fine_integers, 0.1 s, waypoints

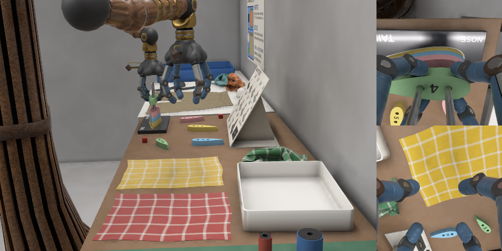R 420 -330 259, 0 0 -100, -17 99 0, 85, tips 0 -52 179, 51 0 179, 0 52 179, -52 0 179. L 464 341 138, 0 0 -100, -44 90 0, 53, tips 0 36 178, 37 1 178, -2 -37 178, -38 0 178. Base. Camera 3 -1629 522, 29 92 -26, 95 -31 -4
42017,-33047,25928,-2689,31258,-60,8478,0,-5223,17874,5148,-49,17854,19,5215,17880,-5210,27,17857,46365,34072,13768,-7103,30575,-44,5345,0,3639,17789,3684,115,17764,-172,-3665,17792,-3764,-48,17775,0,0,0

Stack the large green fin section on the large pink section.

42010,-33093,25968,-2808,31237,-98,8469,0,-5207,17871,5172,-42,17856,29,5228,17875,-5237,80,17875,46371,34074,12997,-7174,30563,-55,3789,-200,2336,17182,1986,-1178,16966,1086,-1760,16889,-1783,1152,16878,1,0,0
